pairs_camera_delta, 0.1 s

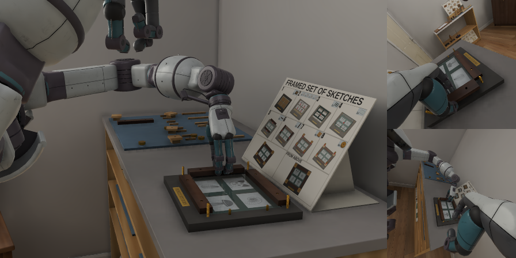R -96 -121 672, -1 97 24, 38 -22 90, 16, tips 24 32 133, 26 84 135, 8 55 93. L 71 103 1174, 0 97 24, -22 -23 95, 25, tips 21 -35 153, 29 -81 154, 5 -81 154. Base. Camera 427, 0 -97 -24

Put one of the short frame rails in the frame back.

R: position x=+0 y=+0 z=+0 grip=+1 thumb thumb_x=+0 thumb_y=+0 thumb_z=+0 middle middle_x=+0 middle_y=+0 middle_z=+0 | L: position x=+0 y=+6 z=+1 grip=-15 thumb thumb_x=+1 thumb_y=-13 thumb_z=-3 index index_x=+0 index_y=+10 index_z=-3 middle middle_x=+0 middle_y=+5 middle_z=-2 | base forward=+0 left=+0 turn_left=+0.0
